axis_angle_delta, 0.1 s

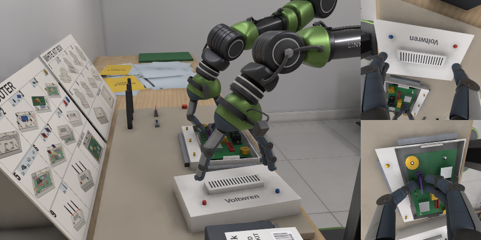R 474 -39 66, -13 0 -99, -99 3 14, 17, tips 0 -18 145, 12 16 147, -12 16 146. L 474 240 97, -1 0 -100, 99 17 -1, 126, tips 0 75 145, 12 -74 146, -12 -74 146. Base. Camera 643 804 435, -10 -92 -38, -99 11 -1

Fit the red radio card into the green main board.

right position: 0.6 -1.1 1.8; rotation: -0.98 -0.19 0.00 0.5; gripper: 1.7; thumb: 0.0 0.0 0.0; index: 0.0 0.0 0.0; middle: 0.0 0.0 0.0
left position: 0.0 0.0 0.0; gripper: 12.6; thumb: 0.0 0.0 0.0; index: 0.0 0.0 0.0; middle: 0.0 0.0 0.0
base: 0.0 0.0 0.0
